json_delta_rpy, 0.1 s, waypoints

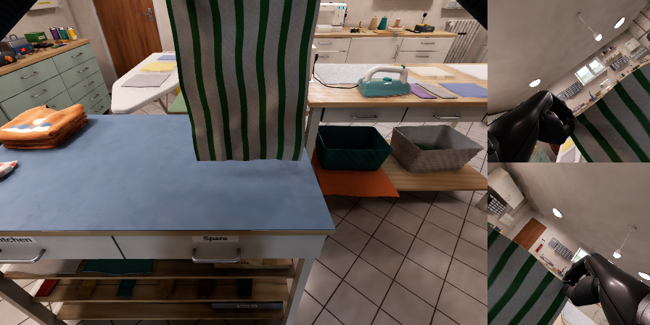R 686 -135 1347, 75 16 -65, 63 13 76, 0, tips 15 44 122, 21 57 125, 4 54 124, -13 52 122, -27 53 109. L 687 133 1346, 75 -16 -64, -63 13 -77, 0, tips 14 -43 122, 21 -55 125, 4 -56 124, -12 -52 122, -27 -54 109. Base. Head 0 31. Camera 136 -3 1329, 79 0 -61, 0 -100 0

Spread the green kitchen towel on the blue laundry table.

{"right": {"position": {"x": -0.8, "y": 0.1, "z": 0.4}, "rotation": {"roll": 0.0, "pitch": 0.3, "yaw": 0.0}, "thumb": {"thumb_x": 1.8, "thumb_y": 6.9, "thumb_z": -2.6}, "index": {"index_x": -1.2, "index_y": -6.0, "index_z": -2.4}, "middle": {"middle_x": -0.6, "middle_y": 0.5, "middle_z": 0.5}, "ring": {"ring_x": 0.0, "ring_y": 0.8, "ring_z": 0.0}, "little": {"little_x": -0.5, "little_y": 1.5, "little_z": 0.0}}, "left": {"position": {"x": -0.9, "y": 0.0, "z": 0.6}, "rotation": {"roll": 0.4, "pitch": 0.6, "yaw": -0.4}, "grip": 0.01, "thumb": {"thumb_x": 1.7, "thumb_y": -5.4, "thumb_z": -2.2}, "index": {"index_x": -0.5, "index_y": 5.4, "index_z": -2.0}, "middle": {"middle_x": 0.1, "middle_y": 1.1, "middle_z": -0.4}, "ring": {"ring_x": 0.0, "ring_y": 0.1, "ring_z": 0.0}, "little": {"little_x": -0.6, "little_y": -1.6, "little_z": 0.0}}, "base": {"forward": 8.9, "left": 38.4, "turn_left": 0.0}, "head": {"pan": 0.0, "tilt": 0.4}}
